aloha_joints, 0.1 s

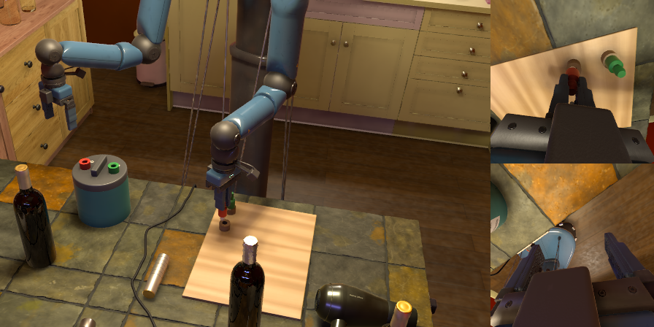R joints 16 8 100 0 -108 -16, 465 -326 186, 0 0 -100, 0 -100 0, 94. L joints 5 -6 101 0 -95 -98, 398 247 102, 0 0 -100, -100 5 0, 14. Torso joints 795. Base. Camera 1361 918 1072, -69 -43 -58, -56 82 5
[0.095, -0.106, 1.764, -0.005, -1.654, -1.712, 0.15, 0.279, 0.139, 1.751, 0.000, -1.890, -0.277, 1.00, 0.795, 0.000, 0.000, 0.000]

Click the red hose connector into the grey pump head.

[-0.001, -0.069, 1.793, -0.004, -1.723, -1.618, 0.00, 0.280, 0.141, 1.748, 0.000, -1.890, -0.277, 1.00, 0.795, 0.000, 0.000, 0.000]
